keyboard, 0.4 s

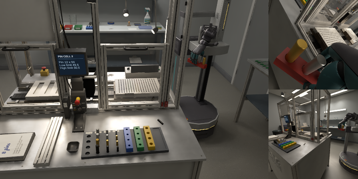R 506 626 1583, 0 100 1, -80 1 -59, 29, tips 15 26 122, 21 69 123, 4 69 123, -14 69 120, -28 73 108. Base. Camera 1718, 1 49 87, 100 -2 0

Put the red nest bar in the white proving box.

> x15 index 0 1 0 middle 1 1 0 B -113 -17 2.2
